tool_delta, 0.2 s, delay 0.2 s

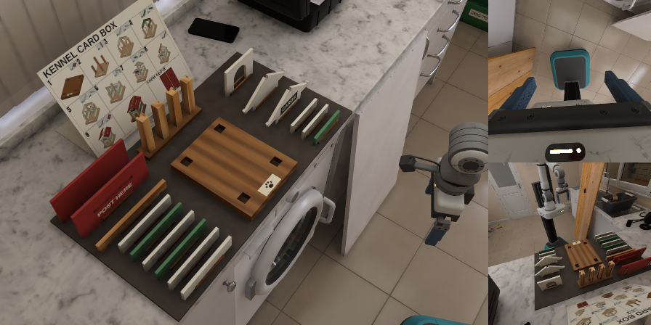R 385 916 533, 0 100 1, 21 -1 98, 110. Base. Camera 1213, 0 81 59, 100 0 0

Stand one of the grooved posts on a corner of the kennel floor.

R501502500500500500500 B524499483
